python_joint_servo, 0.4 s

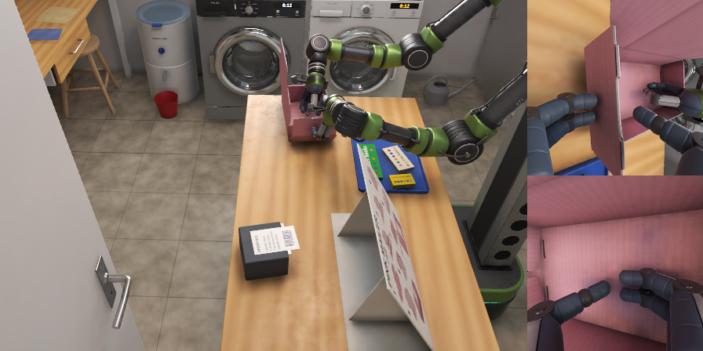R joints -2 34 65 59 -91 82, 696 -60 10, 21 34 -92, 19 -93 -30, 9, tips 0 -14 129, 12 13 131, -12 12 131. L joints 6 24 88 72 -88 94, 673 99 97, 36 -50 -79, -5 -85 52, 41, tips 0 29 129, 12 -28 131, -12 -30 131. Torso joints 606. Base. Camera 794 1317 1025, 3 -72 -69, -100 -4 0
right.servo_j([-0.031, 0.592, 1.132, 1.033, -1.588, 1.437])
right.gripper.move(0.009)
right.move_thumb(0.000, -0.014, 0.129)
right.move_index(0.012, 0.013, 0.131)
right.move_middle(-0.012, 0.012, 0.131)
left.servo_j([0.096, 0.425, 1.529, 1.258, -1.534, 1.634])
left.gripper.move(0.041)
left.move_thumb(0.000, 0.029, 0.129)
left.move_index(0.012, -0.028, 0.131)
left.move_middle(-0.012, -0.030, 0.131)
torso.move(0.606)
base.move(0.000, 0.000, 0.000)

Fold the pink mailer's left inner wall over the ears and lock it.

right.servo_j([-0.026, 0.591, 1.074, 1.064, -1.566, 1.387])
right.gripper.move(0.016)
right.move_thumb(0.000, -0.015, 0.130)
right.move_middle(-0.012, 0.027, 0.139)
left.servo_j([0.059, 0.472, 1.404, 1.488, -1.514, 1.551])
left.gripper.move(0.039)
left.move_middle(-0.012, -0.026, 0.130)
torso.move(0.605)
